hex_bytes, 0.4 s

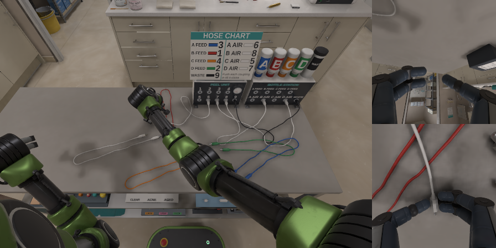R -150 714 544, -8 99 5, -51 0 -86, 14, tips 0 -15 127, 12 15 129, -12 16 129. L -580 556 304, -32 72 61, -91 -6 -42, 27, tips 0 23 130, 12 -21 131, -12 -21 131. Base. Head 0 54. Camera 1566, 0 82 58, 100 0 0

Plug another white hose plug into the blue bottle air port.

800801805800800800EA38008457F68007B17F88007B87FC800800800800800800C98800800800800800800800800800800800800800800
